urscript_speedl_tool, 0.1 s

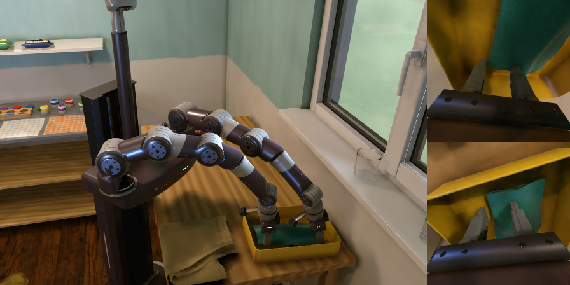R 212 1026 1105, 7 99 14, -8 -13 99, 44. L 414 1025 1118, 28 95 16, -14 -12 98, 46. Base. Camera 1074, 1 49 87, 100 -1 0

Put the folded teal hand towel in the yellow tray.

speedl(in_tool([0.003, -0.004, 0.028, 0.02, -0.03, -0.01]), a=5) # right
rq_move(136) # right
speedl(in_tool([0.009, -0.011, 0.034, 0.00, 0.00, 0.00]), a=5) # left
rq_move(130) # left
set_base([0.000, 0.000, 0.00])
